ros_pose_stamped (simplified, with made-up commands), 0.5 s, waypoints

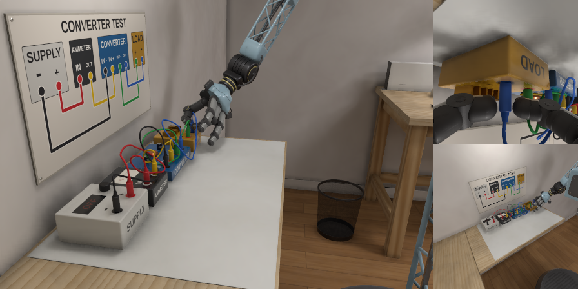R 696 -112 61, 48 66 -58, -80 59 1, 15, tips 0 -21 156, 30 95 176, 0 18 159, -30 95 176. Camera 333 932 408, 24 -91 -35, -97 -26 0
pose: {position: {x: 0.6965, y: -0.1119, z: 0.0609}, orientation: {x: -0.398, y: 0.795, z: 0.210, w: 0.406}}
gripper: {position: 0.0154}
thumb: {thumb_x: 0.0000, thumb_y: -0.0211, thumb_z: 0.1558}
index: {index_x: 0.0303, index_y: 0.0949, index_z: 0.1764}
middle: {middle_x: 0.0000, middle_y: 0.0176, middle_z: 0.1586}
ring: {ring_x: -0.0303, ring_y: 0.0952, ring_z: 0.1760}

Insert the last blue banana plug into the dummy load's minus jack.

pose: {position: {x: 0.6867, y: -0.1244, z: 0.0771}, orientation: {x: -0.398, y: 0.795, z: 0.210, w: 0.406}}
gripper: {position: 0.0194}
thumb: {thumb_x: 0.0000, thumb_y: -0.0222, thumb_z: 0.1579}
index: {index_x: 0.0303, index_y: 0.1237, index_z: 0.1574}
middle: {middle_x: 0.0000, middle_y: 0.0193, middle_z: 0.1596}
ring: {ring_x: -0.0303, ring_y: 0.1239, ring_z: 0.1578}
